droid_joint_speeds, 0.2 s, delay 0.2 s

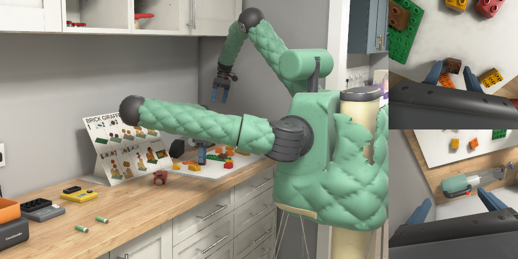R joints 147 -12 137 102 45 66 125, 732 -467 259, 11 14 -98, -1 99 14, 110. L joints 102 25 -99 120 96 -81 112, 584 -54 41, 0 0 -100, -32 95 0, 50. Torso joints 564. Camera -545 1833 576, 52 -84 -18, -85 -53 0

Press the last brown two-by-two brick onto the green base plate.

[0.00, 0.00, 0.00, 0.00, 0.00, 0.00, 0.00, 0.00, 0.00, 0.00, 0.00, 0.00, 0.00, 0.00, 0.00, 0.54, 0.000]
